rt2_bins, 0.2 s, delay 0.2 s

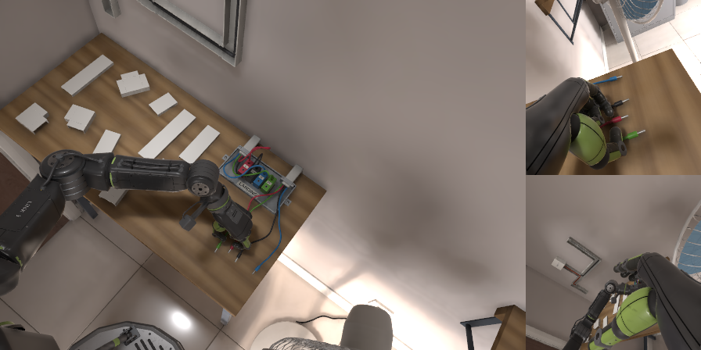R 307 -169 384, -11 99 -1, 99 11 -1, 96, tips 15 -12 123, 21 106 124, 4 106 125, -13 107 122, -28 104 102. L 508 118 18, -19 -7 -98, -48 88 3, 7, tips 18 -31 106, 18 -63 108, 7 -43 74, -10 -40 66, -22 -39 59. Base. Camera 321 -88 1043, 33 27 -90, 80 -59 11

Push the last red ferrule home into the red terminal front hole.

0 128 128 128 128 128 128 0 128 128 128 128 128 128 128 128 128 128 128 128 128 128 128 131 124 120 124 126 122 246 128 127 128 128 129 128 127 128 128 128 128 128 128 128 128 128 128 128
